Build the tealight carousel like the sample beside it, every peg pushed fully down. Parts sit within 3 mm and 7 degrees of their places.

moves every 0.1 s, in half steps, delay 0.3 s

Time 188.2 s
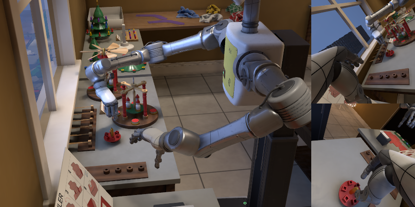C527 R447714638501600499557499418017t515526634i517572635m506547580r489543571e501657705 L493682524472591531560542432103t509510633i525388635m506387635r489387631e590602462

R502498504500500502500t500502500i500499500
Rt500506499i501494499m500500499r500500498
Rt499500500i500499500m500500501r500500501
Rt500503499i500496499m500500499r500501500
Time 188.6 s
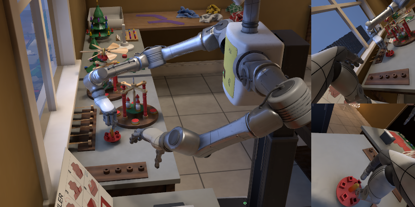C527 R446722636501600500560499420012t515531633i517570635m507547579r489543570e500660699 L493682524472591531560542432103t509510633i525388635m506387635r489387631e590602462

Rt499496501i499504501m500500501r500500502
R500498504
hold
hold
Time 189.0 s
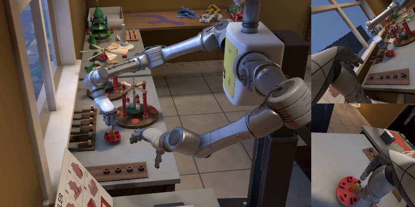C527 R445722636500600500560500420008t516533633i517568634m507547579r489544570e500660699 L493682524472591531560542432103t509510633i525388635m506387635r489387631e590602462

hold
R504514500
R506528500
R506534500
R504528502e499504488
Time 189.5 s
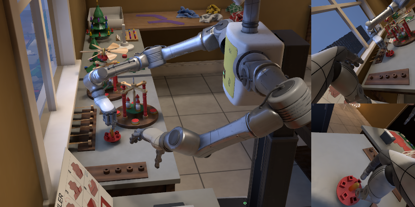C527 R445722636500600500560500420013t515529634i516571635m507547580r489543571e500660699 L493682524472591531560542432103t509510633i525388635m506387635r489387631e590602462

R504516502
hold
R502498502
hold
